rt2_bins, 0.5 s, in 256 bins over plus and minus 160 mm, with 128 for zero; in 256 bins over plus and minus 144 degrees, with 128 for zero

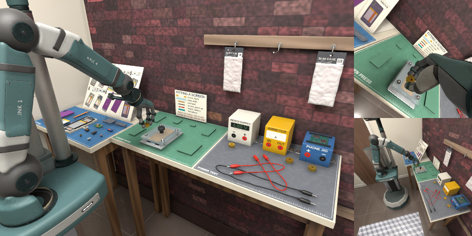R 29 503 97, 0 0 -100, -3 100 0, 19, tips 15 30 124, 24 63 125, 6 64 125. Base. Camera 673 -136 533, -54 73 -42, 81 58 -4

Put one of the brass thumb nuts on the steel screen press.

0 119 130 102 128 128 129 243 128 128 128 128 128 128 128 127 127 128 128 128
